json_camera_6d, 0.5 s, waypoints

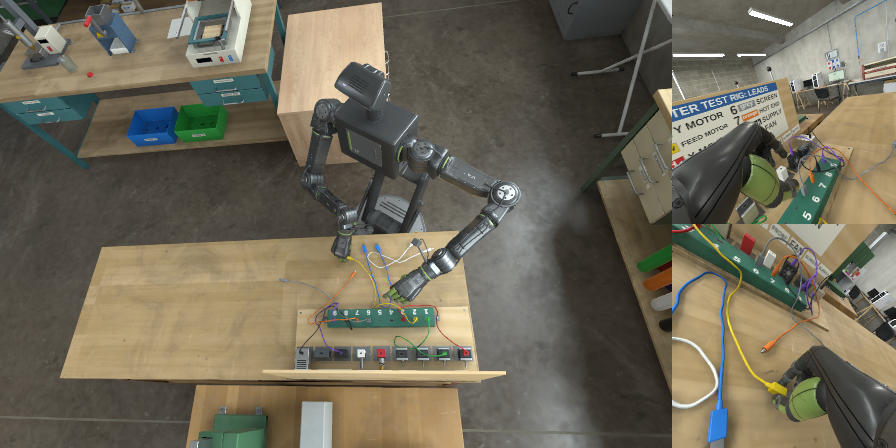R 49 145 1582, 15 44 89, -39 85 -35, 2, tips 15 35 125, 16 60 126, 6 43 74, -10 40 66, -21 39 60. L 188 239 1273, -50 43 75, 60 -46 66, 20, tips 15 -22 124, 15 -71 126, 7 -43 74, -10 -40 66, -21 -39 60. Base. Camera 1492, -15 -43 -89
{"right": {"position": [0.049, 0.145, 1.582], "rotation": [0.909, 0.290, -0.300, -0.388, 0.851, -0.354], "gripper": 0.002, "thumb": [0.015, 0.035, 0.125], "index": [0.016, 0.060, 0.126], "middle": [0.006, 0.043, 0.074], "ring": [-0.010, 0.040, 0.066], "little": [-0.021, 0.039, 0.060]}, "left": {"position": [0.188, 0.239, 1.273], "rotation": [-0.627, -0.779, 0.031, 0.600, -0.457, 0.657], "gripper": 0.020, "thumb": [0.015, -0.022, 0.124], "index": [0.015, -0.071, 0.126], "middle": [0.007, -0.043, 0.074], "ring": [-0.010, -0.040, 0.066], "little": [-0.021, -0.039, 0.060]}, "base": [0.000, 0.000, 0.000]}

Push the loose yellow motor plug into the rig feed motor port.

{"right": {"position": [0.050, 0.145, 1.584], "rotation": [0.909, 0.290, -0.298, -0.387, 0.853, -0.350], "gripper": 0.000, "thumb": [0.017, 0.052, 0.118], "index": [0.019, 0.041, 0.119], "middle": [0.006, 0.043, 0.071], "ring": [-0.010, 0.040, 0.063], "little": [-0.020, 0.039, 0.056]}, "left": {"position": [0.187, 0.240, 1.272], "rotation": [-0.627, -0.779, 0.027, 0.599, -0.459, 0.656], "gripper": 0.020, "thumb": [0.015, -0.022, 0.124], "index": [0.015, -0.072, 0.125], "middle": [0.007, -0.043, 0.073], "ring": [-0.010, -0.040, 0.066], "little": [-0.021, -0.039, 0.060]}, "base": [0.000, 0.000, -0.001]}
